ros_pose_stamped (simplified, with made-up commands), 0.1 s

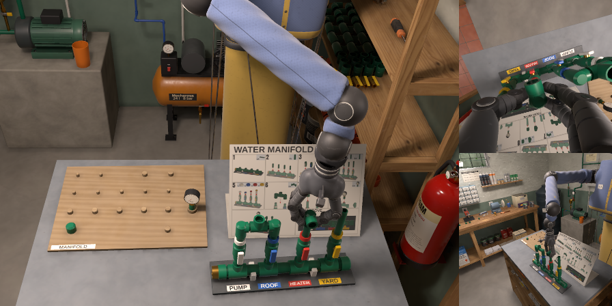R 868 148 1076, 0 -4 -100, -18 -98 4, 21, tips 0 -22 176, 15 22 178, -15 21 178. Base. Camera 1747 -44 2092, -73 -3 -68, -8 100 5
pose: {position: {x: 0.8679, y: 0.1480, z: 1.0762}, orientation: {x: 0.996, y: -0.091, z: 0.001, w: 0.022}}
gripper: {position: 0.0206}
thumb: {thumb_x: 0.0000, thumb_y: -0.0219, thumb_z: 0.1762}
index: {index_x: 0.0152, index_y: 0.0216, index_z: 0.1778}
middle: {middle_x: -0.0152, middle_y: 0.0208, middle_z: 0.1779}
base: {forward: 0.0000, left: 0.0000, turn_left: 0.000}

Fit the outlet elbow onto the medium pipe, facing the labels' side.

pose: {position: {x: 0.8676, y: 0.1482, z: 1.0764}, orientation: {x: 0.996, y: -0.091, z: 0.001, w: 0.022}}
gripper: {position: 0.0224}
thumb: {thumb_x: 0.0000, thumb_y: -0.0234, thumb_z: 0.1763}
index: {index_x: 0.0152, index_y: 0.0231, index_z: 0.1778}
middle: {middle_x: -0.0152, middle_y: 0.0223, middle_z: 0.1779}
